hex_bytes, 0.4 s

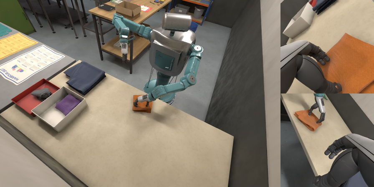R -75 713 911, 0 100 -3, -1 -3 -100, 60, tips 15 9 124, 21 85 125, 4 84 125. L 74 856 556, -1 100 0, 100 1 -1, 61, tips 15 -9 124, 21 -85 125, 4 -85 125. Base. Camera 1684, 6 79 61, 100 -7 0

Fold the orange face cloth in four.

8008008008008008005F080080080080080080080080080082F7F98117F78128A85CA800800800800812800800800800800800800
